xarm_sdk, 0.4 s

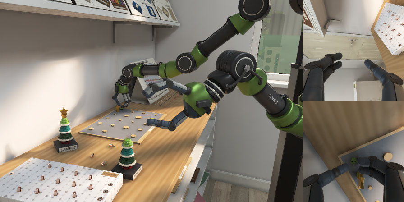R 678 -549 824, 0 0 -100, -79 62 0, 18, tips 0 -18 130, 12 17 130, -12 17 131. L 507 336 1093, 96 26 -13, -13 -3 -99, 53, tips 0 35 145, 12 -35 146, -12 -35 146. Base. Camera 512 907 1265, -1 -96 -26, -100 0 4
right.set_servo_cartesian([678.2, -548.8, 824.2, 179.9, 0.1, -128.0])
right.set_gripper_position(118)
right.move_thumb(0.0, -17.7, 129.7)
right.move_index(11.5, 16.7, 130.3)
right.move_middle(-11.5, 17.2, 130.6)
left.set_servo_cartesian([506.6, 335.9, 1092.9, -97.5, 0.1, -74.9])
left.set_gripper_position(358)
left.move_thumb(0.0, 35.4, 145.3)
left.move_index(11.5, -34.7, 146.4)
left.move_middle(-11.5, -34.7, 146.4)
base.move(0.0, 0.0, 0.0)

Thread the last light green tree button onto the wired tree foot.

right.set_servo_cartesian([678.7, -548.4, 809.1, 179.8, 0.0, -128.0])
right.set_gripper_position(117)
right.move_thumb(0.0, -18.4, 129.9)
right.move_index(11.5, 17.3, 130.2)
right.move_middle(-11.5, 17.8, 130.5)
left.set_servo_cartesian([506.7, 335.6, 1092.9, -97.5, 0.1, -74.9])
left.set_gripper_position(359)
left.move_thumb(0.0, 35.8, 145.3)
left.move_index(11.5, -34.3, 146.2)
left.move_middle(-11.5, -34.3, 146.2)
base.move(0.1, -0.1, 0.0)
